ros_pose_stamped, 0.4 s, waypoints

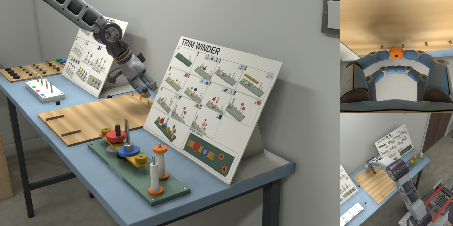R 265 -695 877, -4 -51 -86, 100 -7 -1, 27, tips 18 -21 131, 18 22 131, -18 4 131, -18 -7 131. Base. Camera -1006 -37 1335, 81 -47 -35, -51 -86 -4
pose: {position: {x: 0.2654, y: -0.6952, z: 0.8775}, orientation: {x: 0.706, y: 0.658, z: -0.196, w: 0.177}}
gripper: {position: 0.0269}
thumb: {thumb_x: 0.0183, thumb_y: -0.0206, thumb_z: 0.1313}
index: {index_x: 0.0184, index_y: 0.0223, index_z: 0.1312}
middle: {middle_x: -0.0184, middle_y: 0.0043, middle_z: 0.1307}
ring: {ring_x: -0.0184, ring_y: -0.0073, ring_z: 0.1306}
base: {forward: 0.0000, left: 0.0000, turn_left: 0.000}

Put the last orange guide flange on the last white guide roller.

pose: {position: {x: 0.1895, y: -0.6298, z: 0.8983}, orientation: {x: 0.708, y: 0.657, z: -0.194, w: 0.173}}
gripper: {position: 0.0126}
thumb: {thumb_x: 0.0188, thumb_y: -0.0140, thumb_z: 0.1281}
index: {index_x: 0.0184, index_y: 0.0118, index_z: 0.1267}
middle: {middle_x: -0.0184, middle_y: -0.0032, middle_z: 0.1261}
ring: {ring_x: -0.0184, ring_y: 0.0002, ring_z: 0.1266}
base: {forward: 0.0001, left: -0.0001, turn_left: 0.000}
